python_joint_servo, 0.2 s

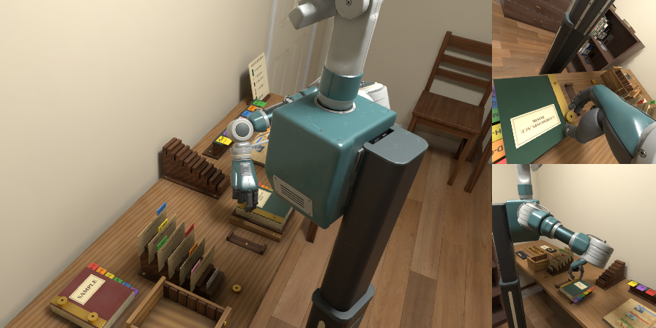R joints 62 45 -96 111 100 -71 -91, 306 -75 79, 1 0 -100, -86 51 -1, 29, tips 15 25 124, 24 68 125, 7 68 125, -10 41 66, -22 40 58. Torso joints 793. Base. Camera -325 664 955, 53 -60 -60, -70 -71 9
arm.servo_j([1.081, 0.793, -1.671, 1.935, 1.740, -1.236, -1.588])
arm.gripper.move(0.029)
arm.move_thumb(0.015, 0.025, 0.124)
arm.move_index(0.024, 0.068, 0.125)
arm.move_middle(0.007, 0.068, 0.125)
arm.move_ring(-0.010, 0.041, 0.066)
arm.move_little(-0.022, 0.040, 0.058)
torso.move(0.793)
base.move(0.000, 0.000, 0.000)

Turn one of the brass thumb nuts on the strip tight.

arm.servo_j([1.141, 0.641, -1.736, 1.876, 1.724, -1.472, -1.885])
arm.gripper.move(0.028)
arm.move_index(0.024, 0.067, 0.126)
arm.move_middle(0.007, 0.069, 0.125)
arm.move_ring(-0.010, 0.040, 0.065)
arm.move_little(-0.021, 0.039, 0.059)
